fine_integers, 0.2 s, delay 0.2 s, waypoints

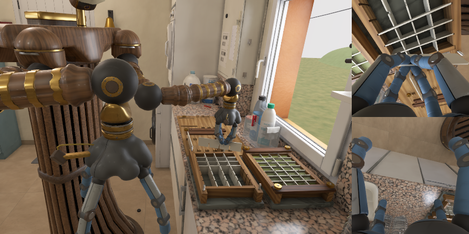R 615 -469 323, 0 0 -100, 0 100 0, 195, tips 0 -110 179, 109 0 179, 0 109 179, -109 0 179. L 654 281 177, -1 1 -100, -57 -82 0, 7, tips 0 13 178, 13 0 178, -1 -13 178, -13 -1 179. Base. Camera 895 -789 697, -41 84 -35, 89 45 4
61540,-46943,32282,-11,-31399,-8,19540,0,-10960,17892,10938,2,17899,1,10940,17898,-10941,2,17898,65367,28109,17724,-29963,9285,188,719,0,1345,17806,1269,50,17833,-81,-1334,17791,-1307,-67,17872,0,0,0

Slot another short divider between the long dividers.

61540,-46931,32289,-12,-31412,-1,19540,0,-10956,17894,10936,2,17900,1,10936,17900,-10936,2,17900,68008,23232,17470,-30818,6252,143,0,0,844,17535,566,-208,17439,20,-557,17359,-375,49,17390,-8,34,-2
